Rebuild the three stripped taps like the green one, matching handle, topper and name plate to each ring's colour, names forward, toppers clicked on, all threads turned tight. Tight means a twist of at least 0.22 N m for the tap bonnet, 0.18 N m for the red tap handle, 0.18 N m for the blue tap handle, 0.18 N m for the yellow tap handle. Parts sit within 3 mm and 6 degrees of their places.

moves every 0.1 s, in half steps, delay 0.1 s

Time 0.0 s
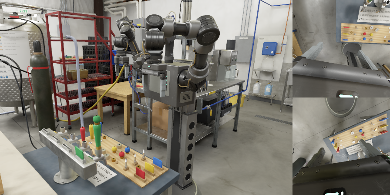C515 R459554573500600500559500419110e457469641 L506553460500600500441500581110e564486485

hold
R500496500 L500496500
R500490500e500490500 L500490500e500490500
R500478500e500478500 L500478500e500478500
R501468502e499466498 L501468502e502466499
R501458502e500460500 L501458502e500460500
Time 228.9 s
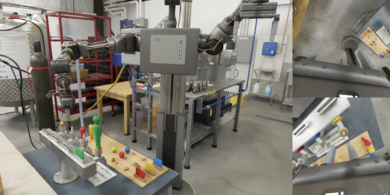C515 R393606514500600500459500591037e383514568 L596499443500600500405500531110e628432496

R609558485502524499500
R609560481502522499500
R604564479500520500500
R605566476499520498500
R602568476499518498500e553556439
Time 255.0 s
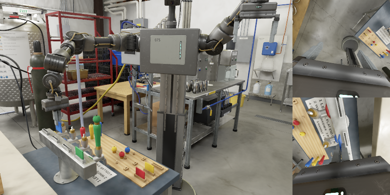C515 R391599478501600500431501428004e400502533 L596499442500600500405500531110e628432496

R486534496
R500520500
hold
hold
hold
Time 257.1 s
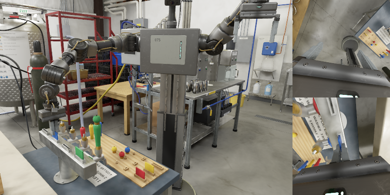C515 R387610477500600500431500428004e405511529 L596499442500600500405500531110e628432496

hold
hold
hold
R500500500500500500510
hold
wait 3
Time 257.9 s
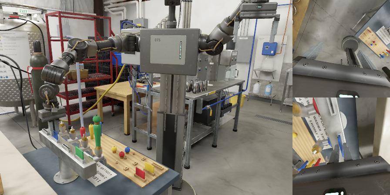C515 R387610477500600500431500428014e405511529 L596499442500600500405500531110e628432496

R500484500
R501462502498500501510
R514452507
R534456519
R564474531
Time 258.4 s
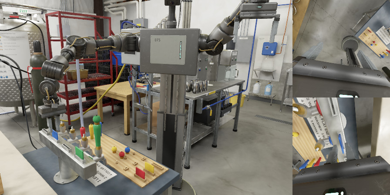C515 R388604477500600500431499428024e402506531 L596499442500600500405500531110e628432496

R591494539
R613510534
R623520524
R624530510
R627536500
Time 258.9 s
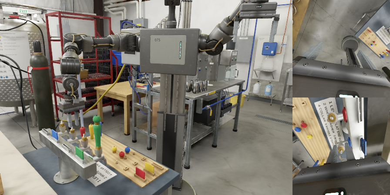C515 R412603485499600499431499428024e397504537 L596499443500600500405500531110e628432496

R625540491
R621544484
R618548476
R615548470e580540437
R614550466e590536437
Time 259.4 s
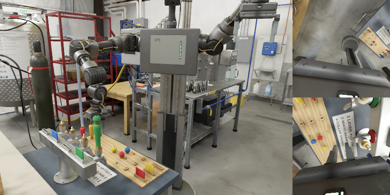C515 R446615482499600500431500428024e415516520 L596499442500600500405500531110e628432496

R612552463e595544446
R611554459e605548448
R608556455e612552457
R607556454e622550463
R606556452
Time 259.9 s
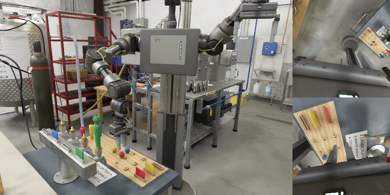C515 R472627473500600500431500428024e437525510 L596499442500600500405500531110e628432496

R590556458
R567558466
R538550480
R515538490
R500522497
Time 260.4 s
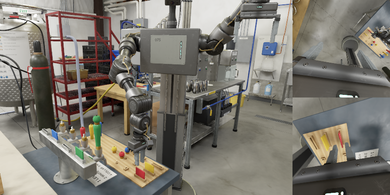C515 R493643464500600500431500428024e469538507 L596499442500600500405500531110e628432496

hold
hold
hold
hold
hold
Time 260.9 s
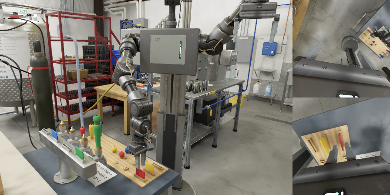C515 R493645463500600500431500428024e469539507 L596499442500600500405500531110e628432496

hold
hold
hold
hold
hold
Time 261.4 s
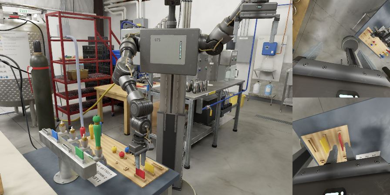C515 R493645463500600500431500428024e469539507 L596499442500600500405500531110e628432496

hold
R498522501
R498542501
R500546503
R502532499
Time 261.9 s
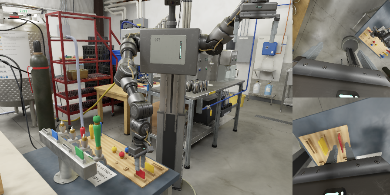C515 R493650464500600500431500428024e475544510 L596499442500600500405500531110e628432496

R502518499
hold
hold
R497500500500500500476
hold
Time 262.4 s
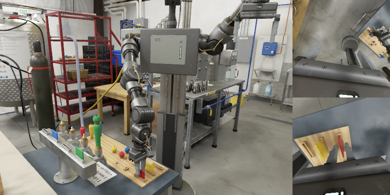C515 R493653463500600500431500428024e479547511 L596499442500600500405500531110e628432496

hold
hold
hold
hold
hold
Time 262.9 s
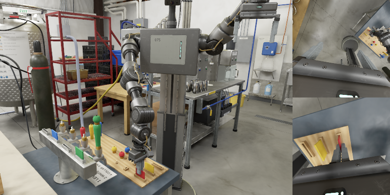C515 R493653463500600500431500428004e479547511 L596499442500600500405500531110e628432496

hold
hold
hold
R501474502
R497448505
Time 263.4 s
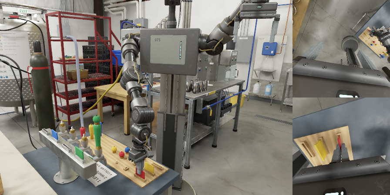C515 R493653464500600500431500428004e477545510 L596499442500600500405500531110e628432496

R480418514502500499500e389444477
R463402528e371440487
R445392534
R433390542
R426394542e386420516
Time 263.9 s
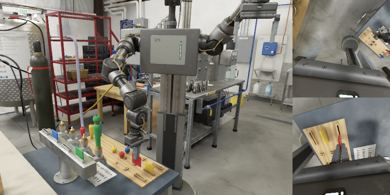C515 R484630469500600499431499428004e445529508 L596499442500600500405500531110e628432496

R420396542
R414402534
R406404528e410422535
R399412518e418424541
R388422509e429420543
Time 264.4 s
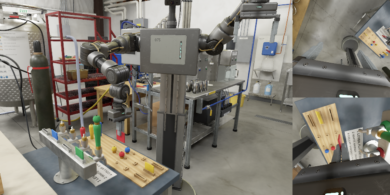C515 R463604477500600499431500428004e420509516 L596499442500600500405500531110e628433496

R381438494e442430540
R377454479e458450534
R376476462e474474522
R379494449
R387516440
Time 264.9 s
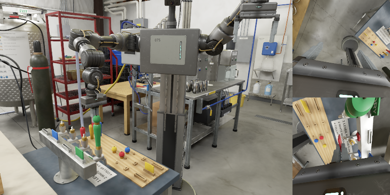C515 R432592472500600501431501428004e411498523 L596499443500600500405500531110e628432496

R397530434
R417544439
R434552448
R462550466
R485538484
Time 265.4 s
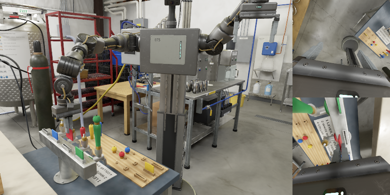C515 R410601457501600501431501428004e425510513 L596499442500600500405500531110e628432496

R497524497
R500512500498498501500
hold
R501500502500500500500
hold
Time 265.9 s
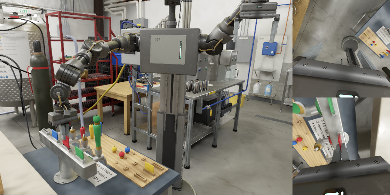C515 R409606456500600500431500427004e427513512 L596499442500600500405500531110e628432496

hold
R500500500
hold
hold
hold
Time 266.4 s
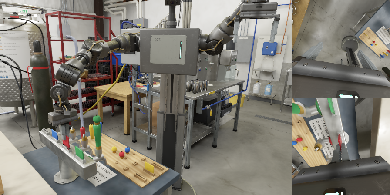C515 R409606456500600500431500428004e427513512 L596499442500600500405500531110e628432496

R500502500
R502506499
R502510499
R501510502
R500510503
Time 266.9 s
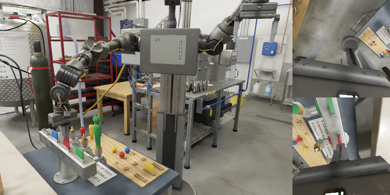C515 R409607456500600500431500428004e428514512 L596499442500600500405500531110e628432496

R498510501
R500512500
R500510500
R500510500
R500510500
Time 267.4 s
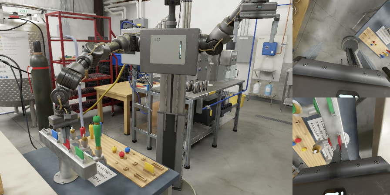C515 R409610456500600500431500428004e430517511 L596499442500600500405500531110e628432496

hold
R500500500
hold
hold
hold
